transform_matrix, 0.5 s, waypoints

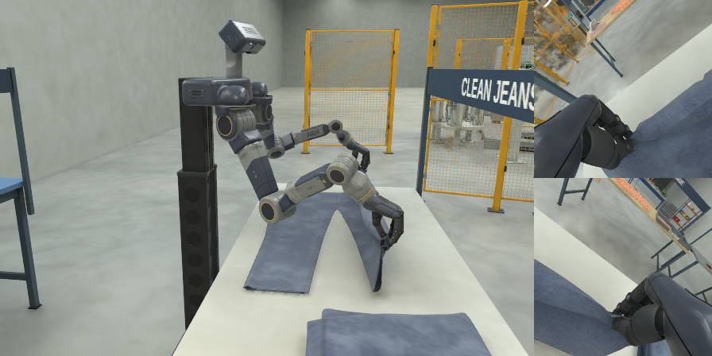R 554 -438 162, 10 0 -100, 100 0 10, 0, tips 16 37 124, 22 51 126, 3 49 126, -12 48 122, -27 49 109. L 538 453 154, 9 -1 -100, -100 -1 -9, 0, tips 15 -37 124, 22 -51 126, 4 -51 126, -12 -47 122, -27 -49 109. Base. Camera 386 -1587 616, -14 96 -25, 99 14 0
right matrix: 0.000 0.995 0.096 0.554 1.000 0.000 -0.001 -0.438 -0.001 0.096 -0.995 0.162; gripper: 0.000; thumb: 0.016 0.037 0.124; index: 0.022 0.051 0.126; middle: 0.003 0.049 0.126; ring: -0.012 0.048 0.122; little: -0.027 0.049 0.109
left matrix: 0.007 -0.996 0.089 0.538 -1.000 -0.007 -0.007 0.453 0.008 -0.089 -0.996 0.154; gripper: 0.000; thumb: 0.015 -0.037 0.124; index: 0.022 -0.051 0.126; middle: 0.004 -0.051 0.126; ring: -0.012 -0.047 0.122; little: -0.027 -0.049 0.109
base: 0.000 0.000 0.000

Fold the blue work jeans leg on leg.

right matrix: 0.000 0.995 0.097 0.553 1.000 0.001 -0.003 -0.438 -0.003 0.097 -0.995 0.163; thumb: 0.022 0.080 0.099; index: 0.018 0.023 0.111; middle: 0.005 0.035 0.118; ring: -0.012 0.047 0.122; little: -0.027 0.050 0.109
left matrix: 0.007 -0.996 0.091 0.538 -1.000 -0.008 -0.005 0.454 0.006 -0.091 -0.996 0.155; thumb: 0.022 -0.079 0.099; index: 0.018 -0.024 0.111; middle: 0.005 -0.036 0.118; little: -0.027 -0.050 0.109
